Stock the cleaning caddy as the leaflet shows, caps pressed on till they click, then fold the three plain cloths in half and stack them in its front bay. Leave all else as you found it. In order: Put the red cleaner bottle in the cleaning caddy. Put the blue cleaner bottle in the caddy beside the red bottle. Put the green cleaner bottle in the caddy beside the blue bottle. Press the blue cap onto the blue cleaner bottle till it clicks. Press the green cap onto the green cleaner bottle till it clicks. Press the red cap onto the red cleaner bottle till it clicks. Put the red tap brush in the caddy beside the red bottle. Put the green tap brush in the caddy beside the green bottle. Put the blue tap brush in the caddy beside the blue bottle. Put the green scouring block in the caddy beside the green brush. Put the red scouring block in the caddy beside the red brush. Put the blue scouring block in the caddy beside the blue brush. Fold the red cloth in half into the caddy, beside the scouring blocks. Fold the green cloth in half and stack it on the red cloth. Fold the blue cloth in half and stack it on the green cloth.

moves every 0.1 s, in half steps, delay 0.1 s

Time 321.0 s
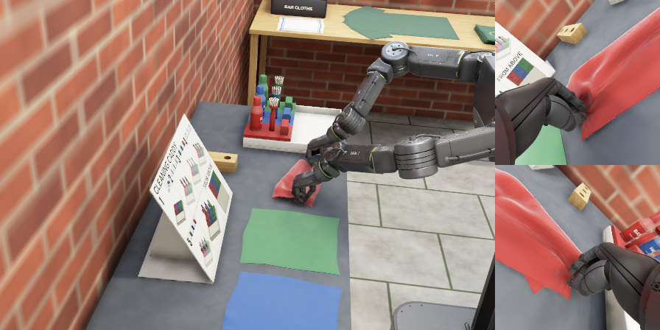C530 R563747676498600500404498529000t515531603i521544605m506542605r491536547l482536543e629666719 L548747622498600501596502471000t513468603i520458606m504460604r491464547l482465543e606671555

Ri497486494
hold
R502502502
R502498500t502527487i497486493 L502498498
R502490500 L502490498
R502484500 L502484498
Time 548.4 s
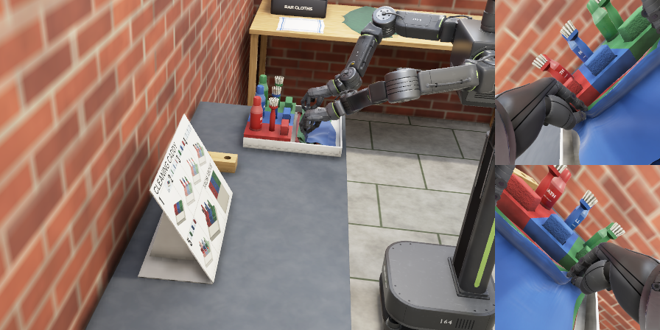C530 R563737761468595504405468505000t510537602i521539604m505548604r491536547l482535543e637660810 L557737716468595504593532481000t513466603i521459605m502459603r491464547l482465543e618662650

hold
R500502500500500502500
hold
hold
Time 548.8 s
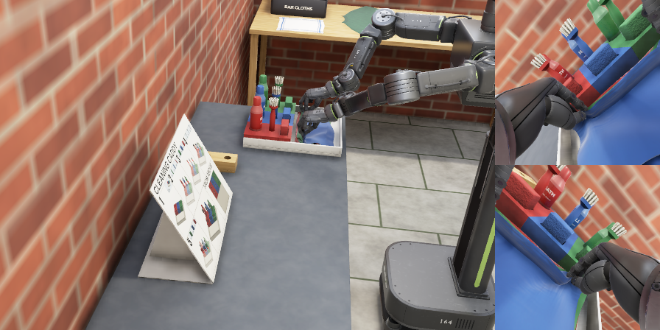C530 R562737761466594504406466504000t510537602i521539604m505548604r491536547l482535543e636662810 L556737716466594504592534481000t513466603i521459605m502459603r491464547l482465543e618664651

R502498500
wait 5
R502498500t505519491i495489495m500490496r500500501 Lt503478489i495513494m502507496
Rt504505497i499501499m500499498r501498502l500500502 Lt501492496i498501498m503498499r500500501l500500502
Rt503489502i500513501m500508501r500499504l501498506 Lt500509501i501486501m503487502r501502506l501502504
Rt503483502i500516500m500511501r500499505 Lt500515501i500483500m503482502r501502507
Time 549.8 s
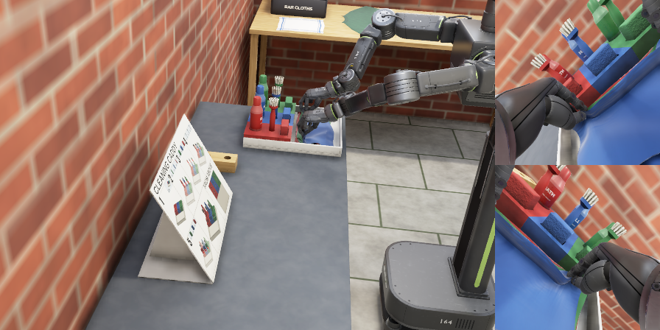C530 R562737761466594504406466504000t510536602i520540605m506548604r491536548l482535543e637662810 L556737716466594504592534481000t512466603i520458606m502458603r491464547l482465543e618664651

Rt503481503i501520500m500512502r500499504l500499503 Lt500518502i500483500m503482502r500501506l500501503
R502498500t501488501i499514499m500506500r500500502l500500501 Lt500511501i499491499m501491501
Rt500496500i499506500m500502500r500500502l500500502 Lt500504501r500500502l500500501
Ri499501500r500500502l500500501 Ll500500501
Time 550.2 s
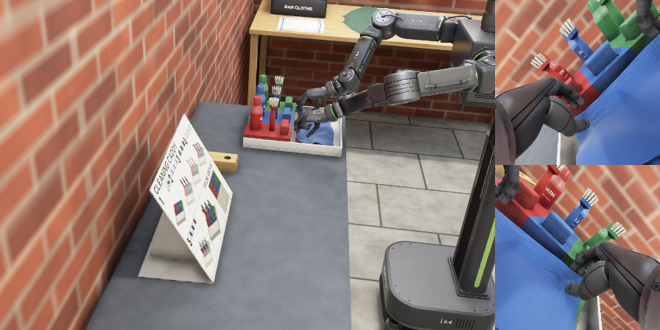C530 R562737761466594504406466504028t513519605i521559605m505560605r492534553l482533548e637662810 L556737716466594504592534481029t513481604i520440605m506439605r492466554l482467547e618664651

Rl500500501 Lt500499500m500501500r500500501l500500501
Rr500500501l500500501 Ll500500501
Rr500500501 Ll501500502
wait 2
R504486501500500498500 L504486499500500498500
R508474500499500496500 L506474499499500496500
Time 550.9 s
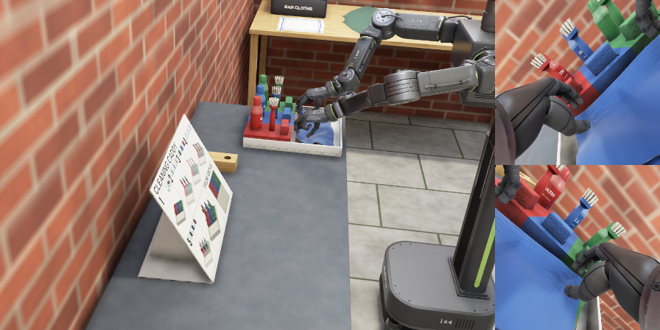C530 R562737761466594504406466504029t513519604i520560605m505560605r492534555l482533550e637662810 L556737716466594504592534481028t513481604i520440605m506440605r492466556l482467550e618664651

R514456501498500491500 L513458499500500492500
R522446501499502487500e506448509 L521448496499498487500e500450492
R532442503497502485500e508442512 L530442492497498483500
R542446505498502481500 L539444488498498481500
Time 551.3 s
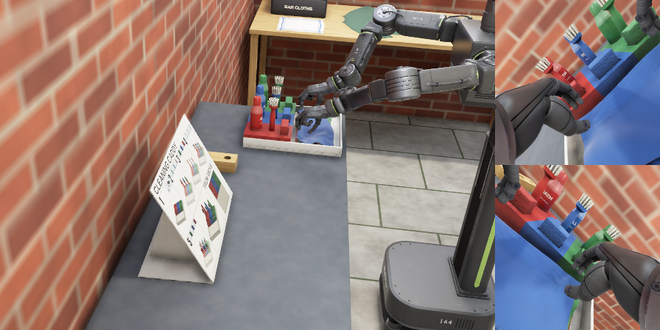C530 R563732762470595504405469505029t513519604i520560605m505560605r492534555l482533550e637658811 L557733716469595504593531482028t513481604i520440605m506440605r492466556l482467550e618660649

R550450506496504479500 L546450483498496479500
R552454507496504479500 L549454482498496479500
R552458507496504479500 L549458482498496479500
R548462506498504481500 L546462485498498481500
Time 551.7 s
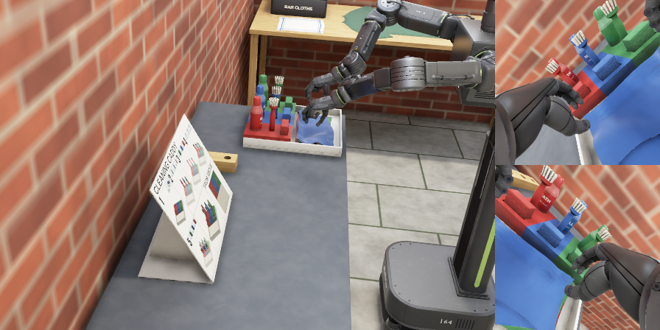C530 R570724762479598503402479507029t513519604i520560605m505560605r492534555l482533550e640649815 L564725714479598503596521483028t513481604i520440605m506440605r492466556l482467550e620651646

R540470504499502485500 L537470487497498485500
R530476504498502489500 L529478490499498487500
R520486504 L518486494
R512492502499500496500 L511492496
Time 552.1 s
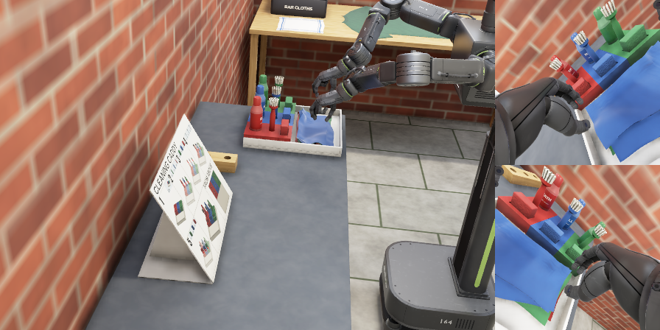C530 R577719763487599502401487509029t513519604i520560605m505560605r492534555l482533550e642644818 L570720712487599502598513484028t513481604i520440605m506440605r492466556l482467550e622646642

hold
hold
hold
R494504501t500502500i500498500m500497500 L495504503t500498500i500501500m500503500
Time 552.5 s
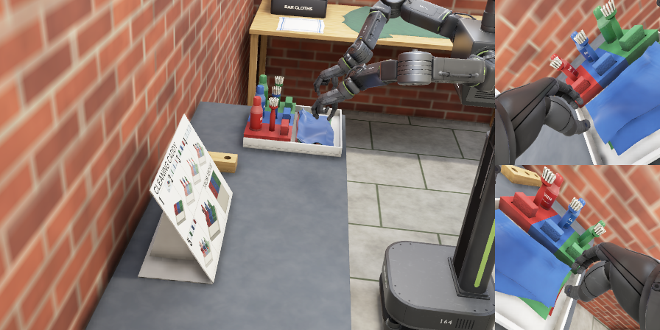C530 R578719764489599501401489509029t513519604i520560605m505560605r492534555l482533550e643643818 L571719712490599502598511485028t513481604i520440605m506440605r492466556l482467550e622646642

R487512501t500504500i500496500m500495500e489504485 L487510505t500495500i500503500m500505500
R475520501500502502500i500495500 L476520509500498502500m500505500
R469528502t500504500i500495500m500495500 L469526512t500496500i500503500m500505500
R463532502502504502500t500503500i500495500m500495500 L465532513t500496500i500503500m500505500
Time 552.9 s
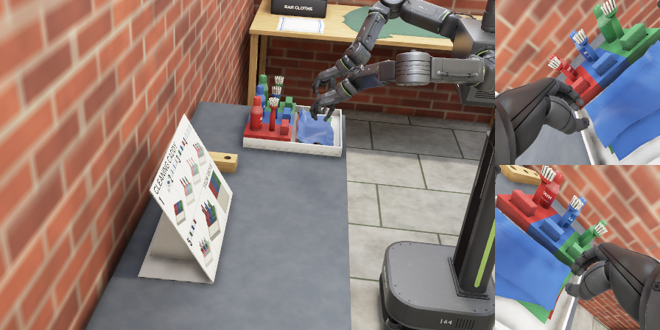C530 R575721764489599501401489509021t513522604i520556605m505555605r492534555l482533550e642644817 L569721712489599502598511485020t513477604i520443605m506445605r492466556l482467550e621647643

R463534502t500503500i500495500m500495500 L463532513499498504500i500503500m500505500e487520534
R461532502501502504500t500503500i500495500m500495500 L463532513t500496500i500503501m500505500
R463532502499502504500t500503500i500495500m500496500 L461530512501498504500t500496500i500503500
R463532502499502504500t500504500i500497500 L463532513t500496500i500504500
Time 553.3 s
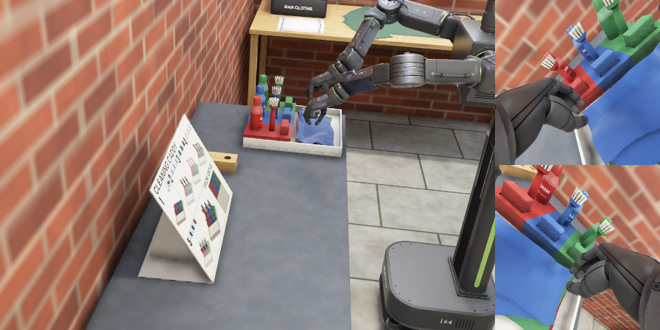C530 R569726764488599502401488511012t513525604i520550605m505550605r492534555l482533550e639648814 L562726714488599501598512486012t513473604i520446605m506451605r492466556l482467550e619650648

R465536503t500504500 L463534513501496504500i500506500
R467540503502502502500t500504500 L467538511
R471542502502502502500t500503499i500498499m500498499 L473542511t500498499i500500499m500502499
R479542502t501509497i499494498m500495498r500500498l501500498 L480544506t500491497i499502498m499505498r500500498l500500499
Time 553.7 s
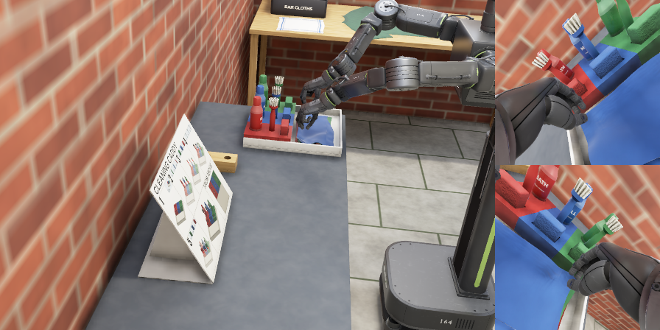C530 R563732764487599502401487512006t513530604i520548605m505548605r492534555l482533550e637653810 L556732716487599501598513487005t513470604i520451606m506452605r492466556l482467550e617655653

R485540501t500501500i500499500m500499500r500499500l501500500 L489542504t499500500i500501500m499500500r500501500l500501500
R494534501t500506498i499498499m500498499r500500499l500500499e497542493 L496536501t500502501m500499501r500501500
R496526501t501510496i499496498m499496498r500500498l500500498 L500526500r500500501l500500501
R500516502t499497501i501503501m500502501r500500501l500500501 L504516499t500502501
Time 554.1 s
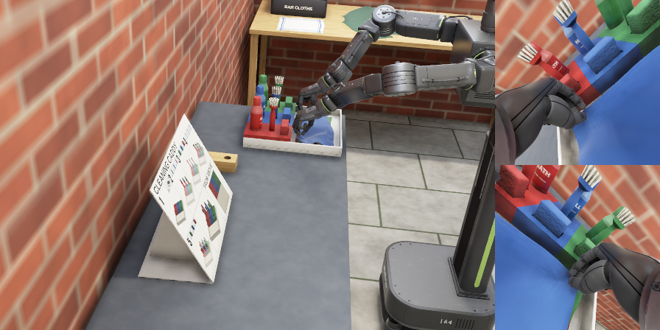C530 R560738765487599502402487512000t513535603i519545604m505545604r492534554l482533549e636659808 L554738717486599501598514488003t513468604i520452605m505453605r492467555l482468550e617660656

Rl500500501 L508508500
R502504500i501503501r500500502 L513502499
L517500497
R500502500m500501500 L517500497e500496498
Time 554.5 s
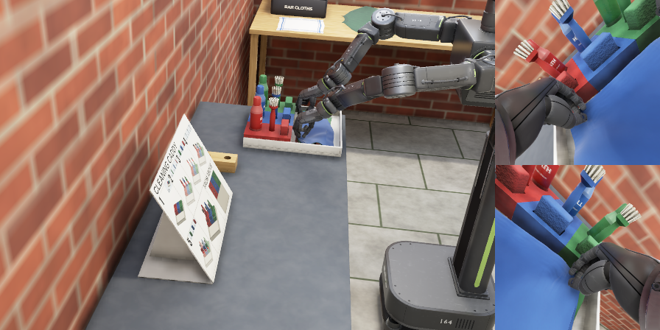C530 R560740765487599502402487512003t512531604i520547605m505547605r492534555l482533550e636661808 L555740717486599501598514488004t513469605i520452605m505453605r492466556l482467551e617662656

R500502500 L517500497
L515500499
L513498499
hold
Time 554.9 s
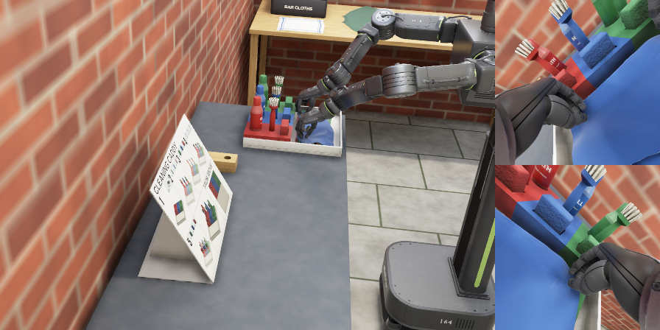C530 R560740765487599502402487512004t512531604i520548605m505547605r492534555l482533550e636662808 L557740717486599502598514488004t513469605i520452605m505453605r492466556l482467551e617661655

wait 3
Rm500501501
Rm500502501
R502500498
hold
hold
R504494499 L502494500
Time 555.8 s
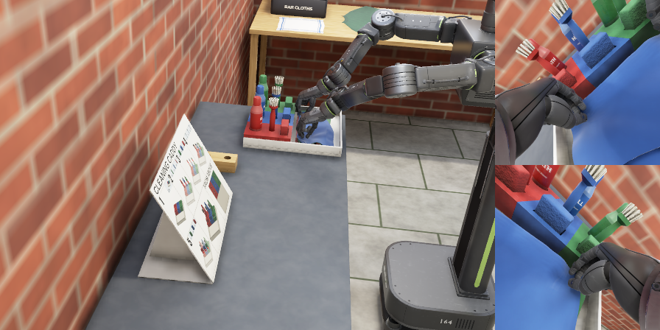C530 R560741765487599502402486512004t512531604i520548605m505548605r492534555l482533550e636662808 L558740717486599501598514488004t513469605i520452605m505453605r492466556l482467551e617661655

R504488499 L502486500
R506476499 L502474500
R508464500 L502464498
R510454500m500499499 L502456498
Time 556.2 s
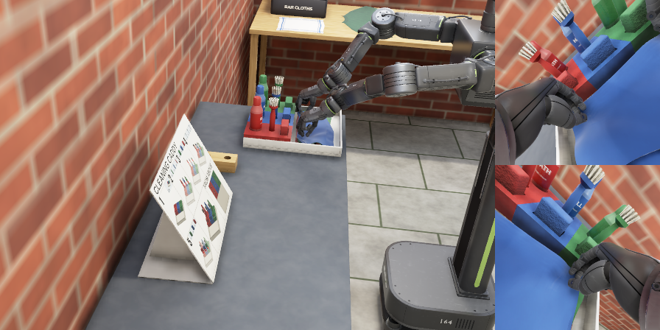C530 R560739765487599502402486512005t512531604i520548605m505549606r492534555l482533550e636661808 L557738717486599502598514488004t513469605i520452605m505453605r492466556l482467551e617660654

R510450500e504466509 L502454498e501484494
R508460500 L502464500e500478502
hold
hold
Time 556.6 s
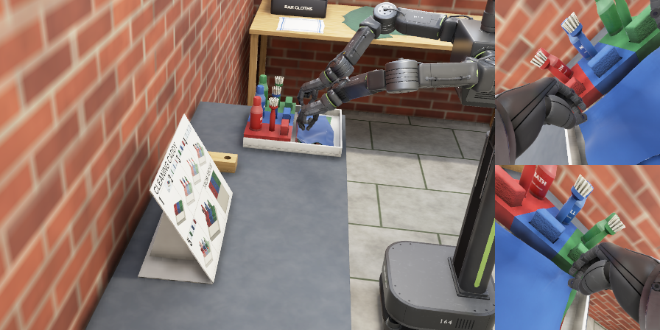C530 R561732765486599502402486512004t512531604i520548605m505548605r492534555l482533550e637657810 L557732716486599501598514488004t513469605i520452605m505453605r492466556l482467551e617656653

hold
hold
R510490500t500496500i500504500m500504500 L511490496t500502500i500498500m500497500
R518482500t500491500i500510500m500509500 L518480494t500508500i500492500m500492500
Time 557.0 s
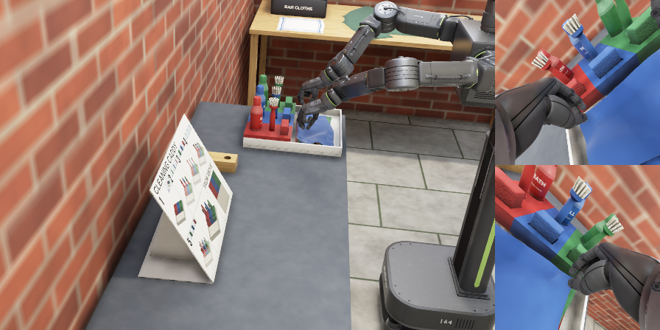C530 R561731765487599502402487512004t512531604i520548605m505548605r492534555l482533550e637656810 L557731717486599501598514488004t513469605i520452605m505453605r492466556l482467551e617655653

R528470502498500500500t500486500i500515500m500515500 L525468489500500498500t500513500i500487500m500487500
R538460502498500498500t500483500i500517500m500517500 L530460486t500517500i500483500m500483500
R542454503t500481500i500518500m500518500 L534454483499500496500t500519500i500482500m500482500
R546452506t500481500i500518500m500518500 L539452482t500519500i500481500m500481500
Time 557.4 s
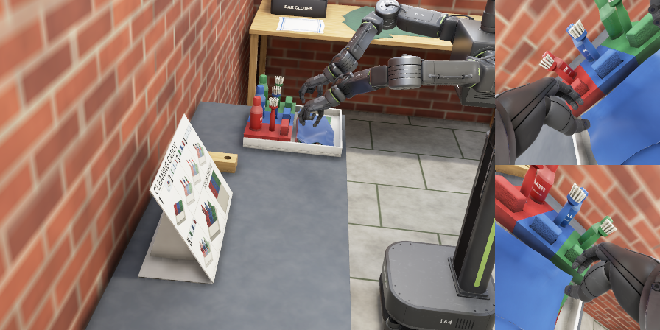C530 R565727765487599502402487512036t512516604i520564605m505564605r492534555l482533550e638653813 L561727715487599502598513488032t513483605i520438605m505438606r492466556l482467551e618652650

R548454506499500496500t500481500i500518500m500518500 L539452480499500496500t500519500i500482500m500482500e514462470
R547454508t500483499i500516499m500518500 L539454480t500519499i500485500m500482500
R547454510m500512500 L539454478i500490499m500487499
R549456510i500505499e527466528 L540456474i500493498
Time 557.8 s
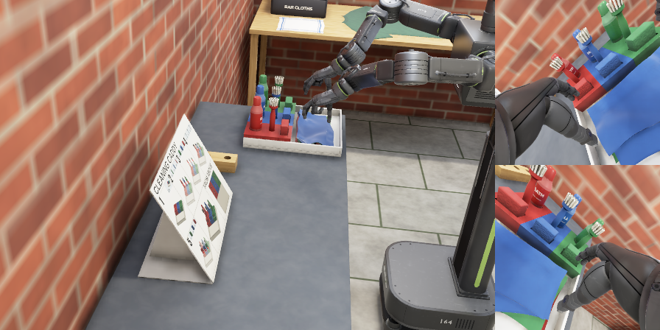C530 R572720766488599501401488512081t512493604i520586605m505586605r492534555l482533550e642648818 L567719712488599501599512488078t512506604i520415606m506415606r492466556l482467551e621647645

R550458513e529466529 L541458472i500497499
R552460515 L541460470m500499500
R552462517500500500500 L541460470500500500500
R551462519 L543462470
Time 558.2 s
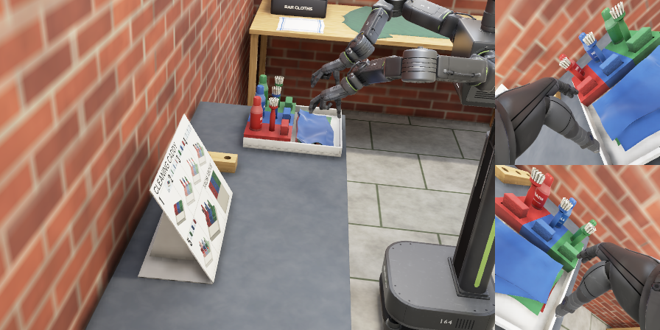C530 R580713768488599501401488512081t512490603i520589604m505590605r492534555l482533550e647643823 L573713708489599501599511488081t512510603i520412605m506410605r492466556l482467551e624642639

R551462521500500502500 L544462468500500502500
R551462521 L544464468
R550462523 L542464466e531480460
R551464521 L542464466e533478458
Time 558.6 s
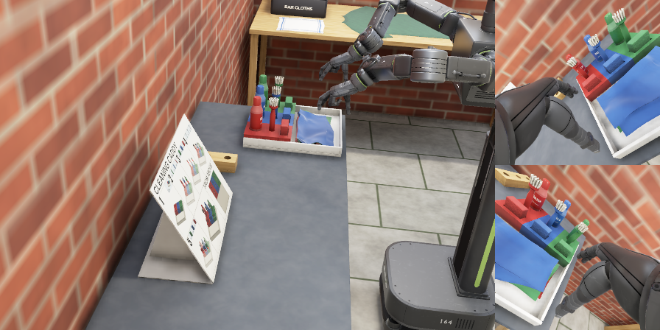C530 R587707771487599501402487513081t512490603i520589604m505590605r492534555l482533550e653640829 L579707703488599501598512488081t512510603i520411604m506410605r492466556l482467551e629640632

R550464523502500500500 L542464466500500500500
R550464523 L542464466
R549466521502500502500 L539466469500500502500
R545468520 L537470471
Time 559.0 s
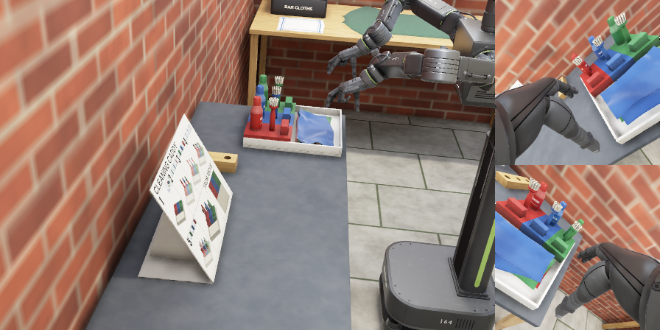C530 R595702775487599501402487512081t512490603i520589604m505590605r492534555l482533550e659638834 L586701698487599502598513488081t512510603i520411604m506410605r492466556l482467551e634637625

R536474514e533490519 L529476478
R528480512e526488514 L524482483
L515488489500500500500
hold
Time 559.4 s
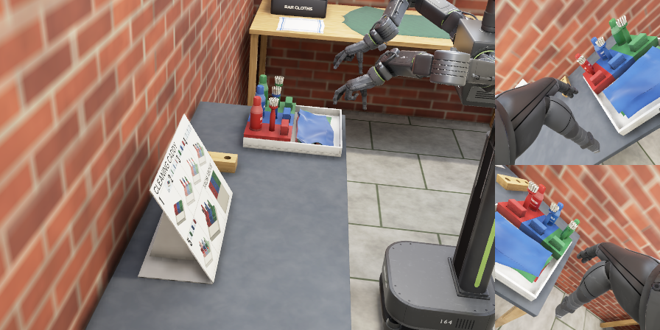C530 R600698778486599501402486512081t512490603i520589604m505590605r492534555l482533550e665637838 L590698694486599501598514488081t512510603i520411604m506410605r492466556l482467551e639636620

hold
hold
hold
hold
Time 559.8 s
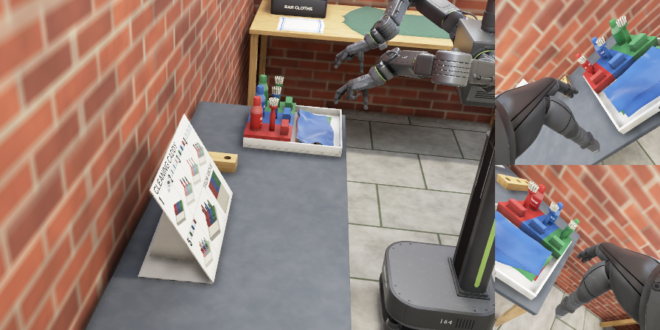C530 R601698778486599502402486512081t512490603i520589604m505590605r492534555l482533550e666636838 L590697694486599501598514488081t512510603i520411604m506410605r492466556l482467551e640636619

hold
hold
hold
hold
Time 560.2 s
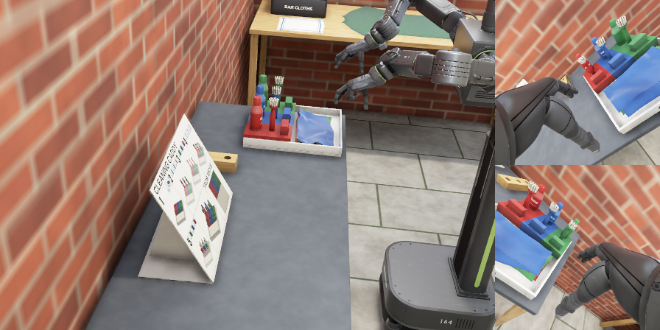C530 R601697778486599502402486512081t512490603i520589604m505590605r492534555l482533550e666636838 L590697694486599501598514488081t512510603i520411604m506410605r492466556l482467551e640636619

hold
hold
hold
hold
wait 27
done
